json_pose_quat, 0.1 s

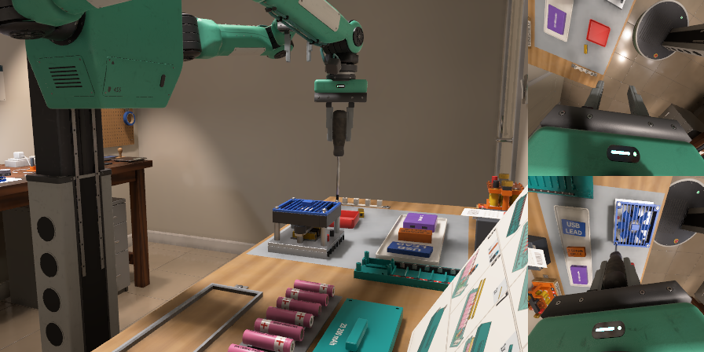R 587 122 244, -1 -1 -100, -96 -29 1, 29. L 405 337 441, 0 -1 -100, -96 -28 0, 45. Base. Camera 877 -852 309, -43 89 -15, 90 44 -1
{"right": {"position": [0.587, 0.122, 0.244], "rotation": [0.007, 0.804, -0.595, 0.000], "gripper": 0.029}, "left": {"position": [0.405, 0.337, 0.441], "rotation": [0.004, 0.798, -0.602, 0.002], "gripper": 0.045}, "base": [0.000, 0.000, 0.000]}

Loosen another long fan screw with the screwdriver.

{"right": {"position": [0.588, 0.123, 0.242], "rotation": [0.004, 0.929, -0.371, -0.006], "gripper": 0.000}}
